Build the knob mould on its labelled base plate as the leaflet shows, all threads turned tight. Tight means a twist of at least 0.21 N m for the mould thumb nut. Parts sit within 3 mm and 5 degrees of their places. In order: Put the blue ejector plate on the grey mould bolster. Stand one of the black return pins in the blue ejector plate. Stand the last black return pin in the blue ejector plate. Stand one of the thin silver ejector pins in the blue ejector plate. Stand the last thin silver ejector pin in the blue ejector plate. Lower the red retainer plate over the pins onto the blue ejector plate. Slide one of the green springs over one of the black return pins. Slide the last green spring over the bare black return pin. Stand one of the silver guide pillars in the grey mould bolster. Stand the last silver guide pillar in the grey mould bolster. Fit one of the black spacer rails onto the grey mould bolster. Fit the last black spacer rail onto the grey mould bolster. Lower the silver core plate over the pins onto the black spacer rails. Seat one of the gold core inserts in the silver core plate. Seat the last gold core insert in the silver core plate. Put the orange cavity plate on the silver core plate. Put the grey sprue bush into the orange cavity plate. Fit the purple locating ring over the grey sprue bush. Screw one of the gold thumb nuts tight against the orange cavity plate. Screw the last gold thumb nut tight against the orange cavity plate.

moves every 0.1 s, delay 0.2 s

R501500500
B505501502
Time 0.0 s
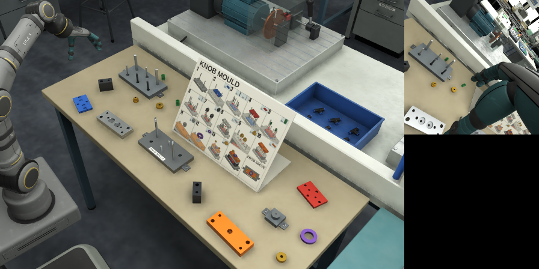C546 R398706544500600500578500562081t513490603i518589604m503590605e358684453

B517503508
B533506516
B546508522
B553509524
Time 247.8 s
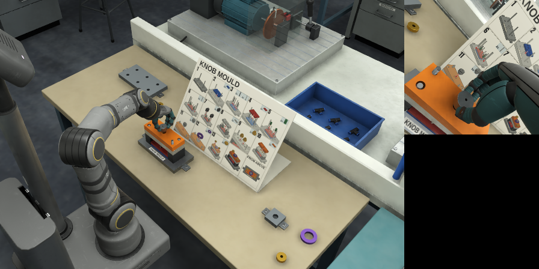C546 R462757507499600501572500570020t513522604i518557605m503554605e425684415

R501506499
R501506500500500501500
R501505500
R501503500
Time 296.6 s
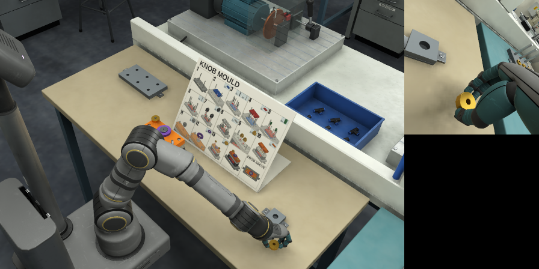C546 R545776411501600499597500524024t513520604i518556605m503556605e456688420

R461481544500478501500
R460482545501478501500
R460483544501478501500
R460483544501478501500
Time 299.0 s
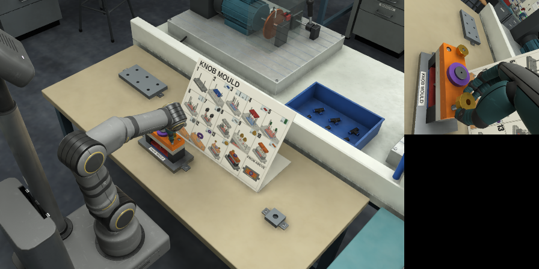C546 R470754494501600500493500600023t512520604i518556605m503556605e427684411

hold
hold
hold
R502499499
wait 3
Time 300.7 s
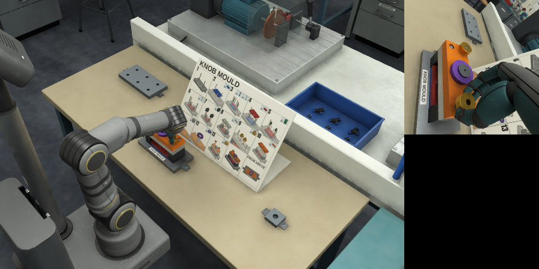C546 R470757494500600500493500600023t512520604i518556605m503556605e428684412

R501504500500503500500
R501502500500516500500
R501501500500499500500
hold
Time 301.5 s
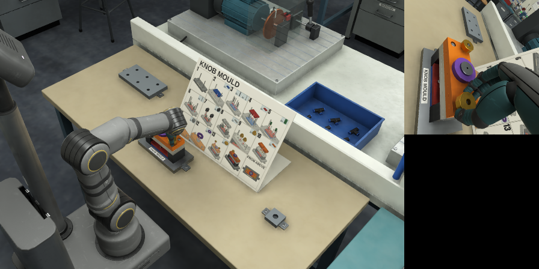C546 R470759494500600500493500600023t513520604i518556605m503556605e428684412

R501502500500516500500
R501502500500532500500
R501502500500544500500
R502502500500544500500
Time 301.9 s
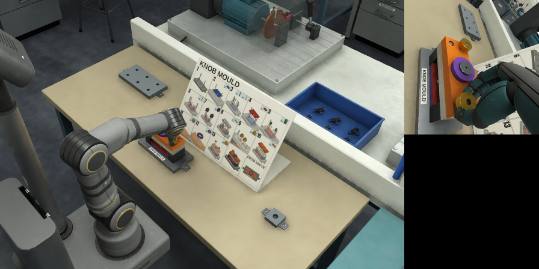C546 R470759494500600500509500600023t512520604i518556605m503556605e425684410

R502502500500531500500
hold
R501502500500504500500
hold
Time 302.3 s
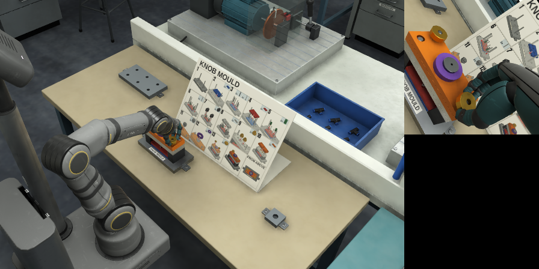C546 R470759494500600500547500588023t511520604i519555605m503556605e417686410

Rt503513497
R501501502500502500500t502510498i499494498m501496499
R500499513500508500500t501503500i500498500m500499500
R496498521500515501500t500499500i500501500m500501500
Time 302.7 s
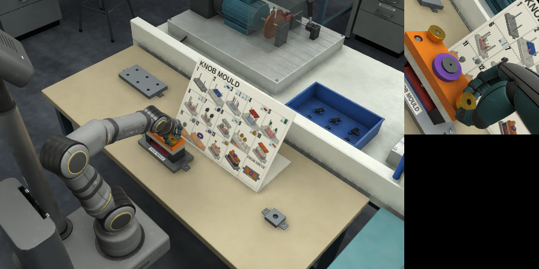C546 R470759494500600500549500587023t512520604i518555605m503556605e416686410

R486497513500520501500i500503500m500502500e473508513
R480499495500521500500t500503499i500504500m500504500e458516500
R490500480500516500500i500505500m500504500
R508500478500509500500t500501500
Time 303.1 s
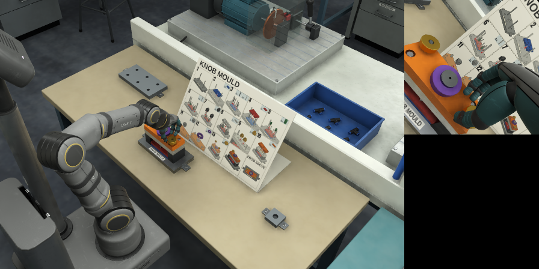C546 R467758498500600500564500577026t512517604i518556605m503557605e413687414

R520501475
R522501473m499492498
R524501488m499490498
R526501509i498489499
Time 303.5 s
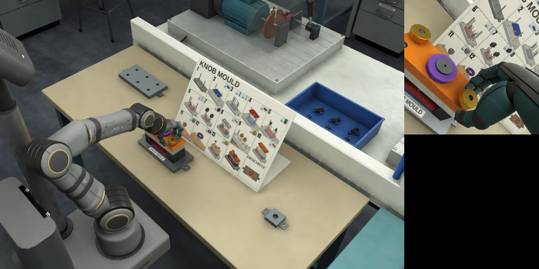C546 R470758490500600501572500569035t512519604i520569606m504563606e405690411

R514501522i498490499m500499500
R496501521t501500500i499498500m500502500
R485499521
R483499523i500502501
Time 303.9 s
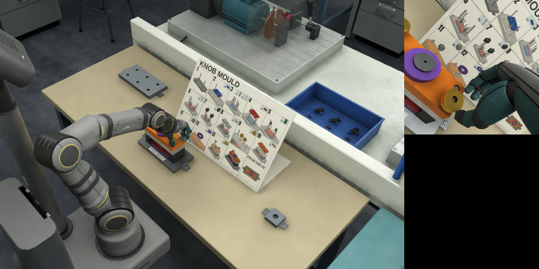C546 R476759493499600500572501569028t510518604i518558605m503558605e411688415

R477499512t509505501
R473500494t510512500
R486500480t505508500
R506500477t500502500
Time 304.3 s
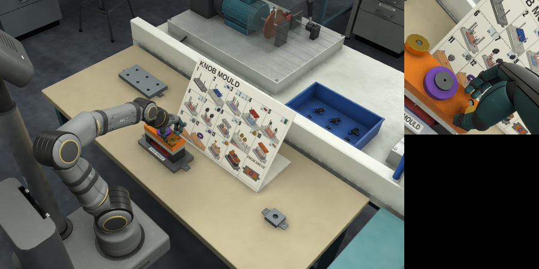C546 R467759498500600500572500569031t513517605i518560606m503561605e407689415

R519501475m500497500
R522501473t498498500m499492499
R525501488i499496499m499490499
R526501509i499489498
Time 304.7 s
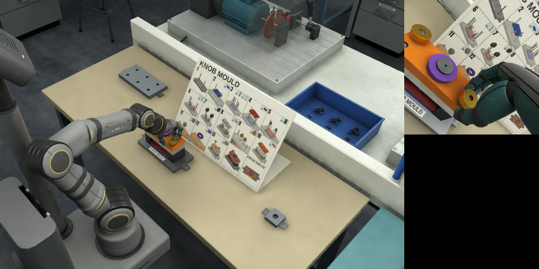C546 R470758490500600501572499570035t513519605i519569606m504564606e406690410

R514501522i499492498m500499500
R496500521i500498500m500501500
R485499521i500501501
R483499523t505503500m500501500
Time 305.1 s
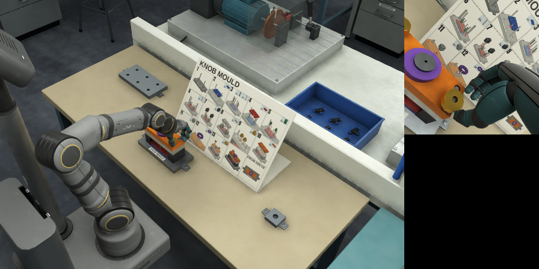C546 R476759493500600500572501569030t511517604i518559605m503559605e412687415

R477500511t508507500i500501500
R473500493t508512500e474511485
R486500480
R506500478t500501500
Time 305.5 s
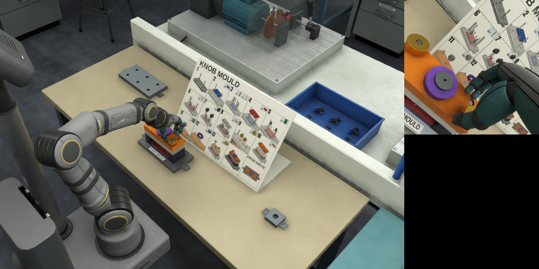C546 R467759497500600500572500569030t513518605i518560605m503560605e408689415

R519501475
R522501473m499492498
R525501488t499499500m500490498
R527501509i498489499m500495499
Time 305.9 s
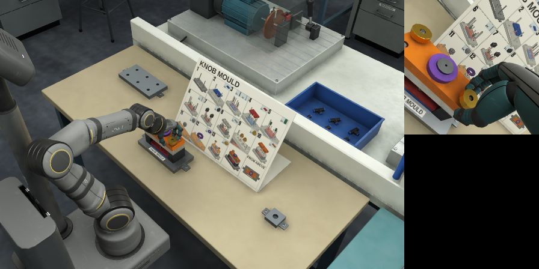C546 R469758491500600501572499570035t514519605i519568606m503566606e406690411

R514501521i499492499m500499500
R496500521i500498500m500501501
R485499521i500501500
R482500523
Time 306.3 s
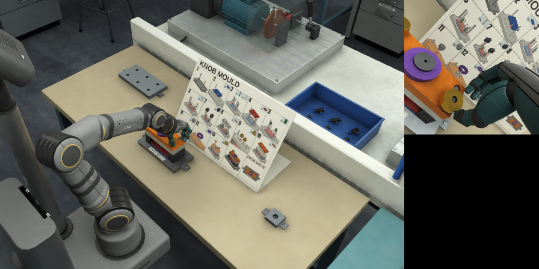C546 R475759494500600500572501569030t508516604i517559605m503559605e412687415

R477500511t509507500m500501500
R473500493t509512499
R486500480t503507499
R506499478t500501500
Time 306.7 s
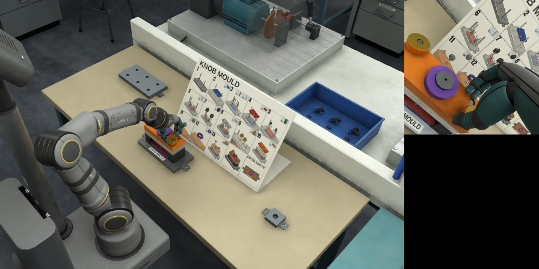C546 R468759498500600500572500569032t513516605i517560605m503560606e411687417

R519501476t498499500
R522501473m499491498
R525501488m499490498
R526501508i499489499
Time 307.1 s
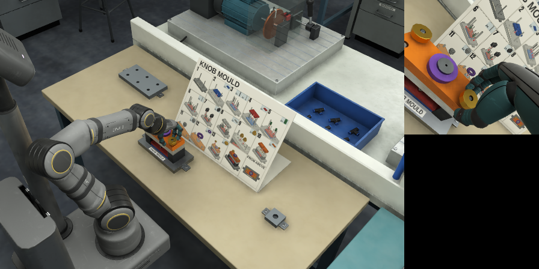C546 R469759491500600501572499570035t514519604i519568606m504566607e407689411

R510502518i500491499m500499500
R490503513i500498500m500501500
R482502505m500502500
hold
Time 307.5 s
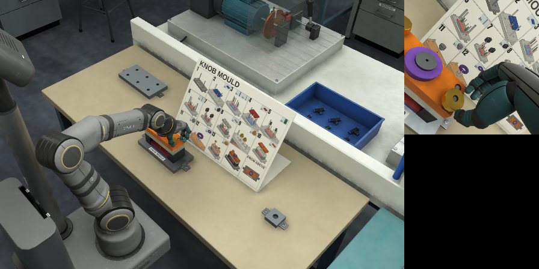C546 R474759493500600500572500569029t511517604i518558605m503559605e411687414

Ri500501500
Ri500501500
hold
R501500502
R501498514
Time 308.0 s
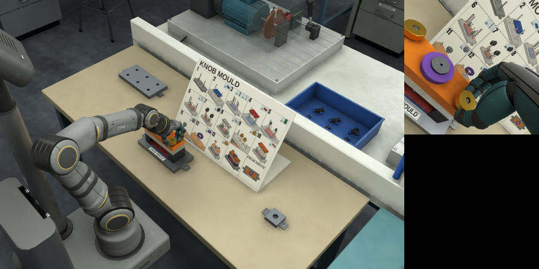C546 R471760493500600500572500569030t512518604i518560605m503560605e410688413

R499497523
R487497513
R477498494t501505500
R486500480
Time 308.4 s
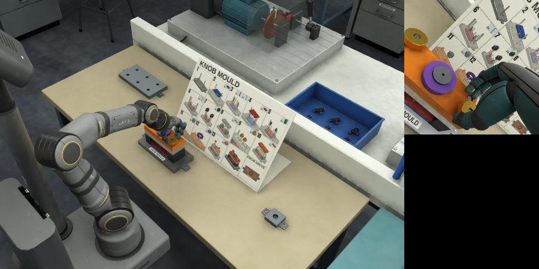C546 R470759498500600500572500569033t513515604i518560605m503560605e412687416

R506500478t500501500
R519501476
R522501473m499491499
R525501488m499490498
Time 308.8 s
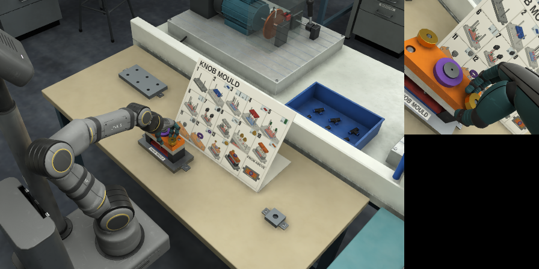C546 R468759493500600501572499570035t513519604i518564606m504568606e407689411

R526501509i499489499
R514501521i499491499m500499500
R496500521i500498500m500502501
R485499521e497501510
